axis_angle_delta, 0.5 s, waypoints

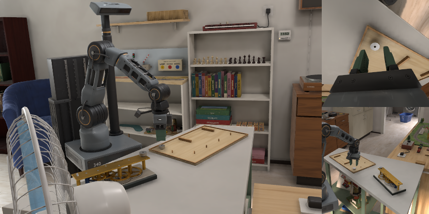R 410 161 67, -1 -1 -100, -78 62 1, 41. Base. Camera 1493 -547 512, -81 53 -24, 56 83 -5

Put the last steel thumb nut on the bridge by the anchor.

position: 0.1 0.0 -4.0; rotation: 0.13 -0.24 -0.96 0.6
